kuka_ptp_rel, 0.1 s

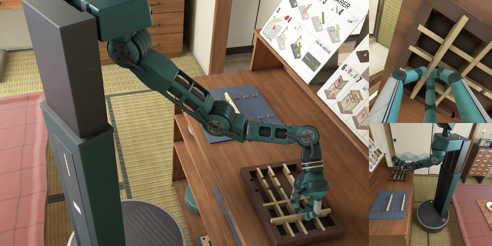R joints 58 50 48 -43 -74 -117, 317 -557 801, -9 -14 -99, 46 87 -16, 3, tips 0 -16 152, 5 3 151, -5 3 151. Torso joints 576. Base. Camera -448 -806 1724, 53 56 -64, 75 -66 4

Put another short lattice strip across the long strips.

PTP_REL {A1 0.27, A2 0.05, A3 0.09, A4 0.99, A5 -0.17, A6 -0.30}
GRIP(21.4)
